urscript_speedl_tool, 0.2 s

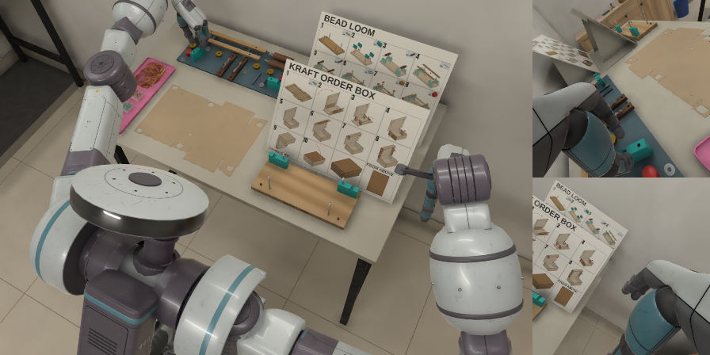R 331 941 546, -1 100 0, 47 0 88, 119, tips 21 -14 152, 30 130 154, 6 130 155. L -297 1189 1304, 1 100 0, -80 0 60, 13, tips 22 -35 153, 23 -81 155, 9 -55 93. Base. Camera 2068, -4 85 53, 100 5 0

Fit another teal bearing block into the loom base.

speedl(in_tool([0.000, 0.000, 0.000, 0.00, 0.00, 0.00]), a=5) # right
rq_move(0) # right
set_thumb([0.000, 0.000, 0.000]) # right
set_index([0.000, 0.000, 0.000]) # right
set_middle([0.000, 0.000, 0.000]) # right
speedl(in_tool([0.005, 0.001, 0.077, -0.03, 0.01, 0.03]), a=5) # left
rq_move(228) # left
set_thumb([0.000, 0.000, 0.000]) # left
set_index([0.000, 0.000, 0.000]) # left
set_middle([0.000, 0.000, 0.000]) # left
set_base([0.000, 0.000, 0.00])
